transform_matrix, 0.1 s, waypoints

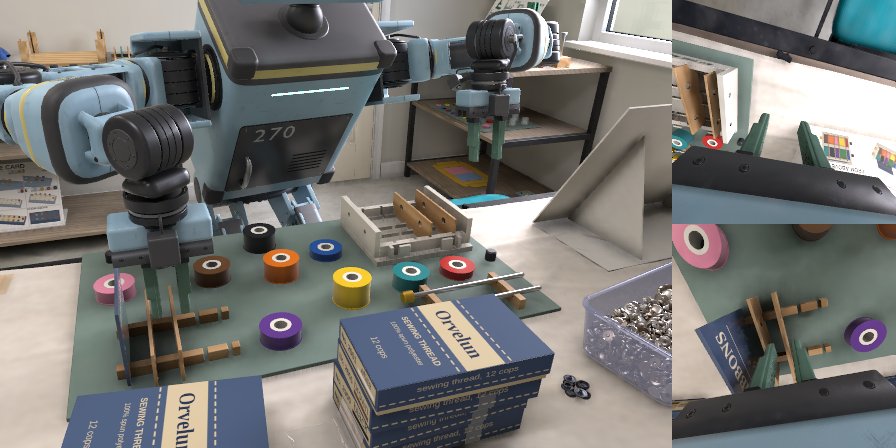R 566 -389 68, 0 0 -100, 16 99 0, 22. L 425 254 126, 16 -3 -99, 16 99 0, 40. Base. Camera 1150 -496 454, -78 45 -44, 49 87 2
right matrix: -0.987 0.159 0.000 0.566 0.159 0.987 0.001 -0.389 0.001 0.001 -1.000 0.068; gripper: 0.022
left matrix: -0.974 0.159 0.163 0.425 0.157 0.987 -0.026 0.254 -0.165 0.000 -0.986 0.126; gripper: 0.040
base: 0.000 0.000 0.000

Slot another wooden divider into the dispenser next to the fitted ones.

right matrix: -0.987 0.160 0.007 0.568 0.160 0.987 0.001 -0.388 -0.007 0.002 -1.000 0.050
left matrix: -0.974 0.159 0.163 0.426 0.157 0.987 -0.027 0.254 -0.165 0.000 -0.986 0.127
